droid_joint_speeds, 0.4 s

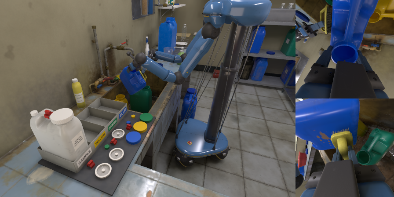R joints -13 23 82 47 -77 -12, 606 67 433, 21 78 -59, 52 -60 -61, 24. L joints 27 25 103 52 -102 146, 607 290 556, 52 -60 -60, 60 76 -24, 76. Torso joints 706. Base. Camera 139 1403 1039, 25 -81 -53, -96 -29 -1

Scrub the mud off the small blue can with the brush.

[-0.32, 0.04, 0.00, -0.15, 0.19, 0.25, 0.85, 0.00, 0.00, 0.01, 0.00, 0.00, 0.00, 0.30, 0.000, 0.000, 0.000, 0.000]
